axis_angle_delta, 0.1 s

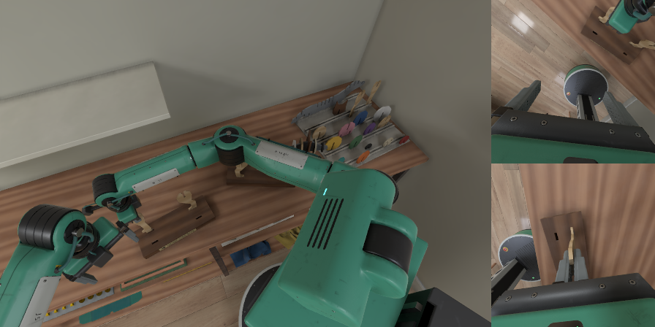R 649 157 165, 0 0 -100, 94 -34 0, 5. L 477 254 380, -1 0 -100, 0 -100 0, 110. Base. Camera 122 159 994, 37 -41 -83, -78 -62 -4

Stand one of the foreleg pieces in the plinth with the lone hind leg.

right position: 0.0 -0.1 0.0; gripper: 0.0
left position: 0.0 0.0 0.0
base: 0.0 0.0 0.0
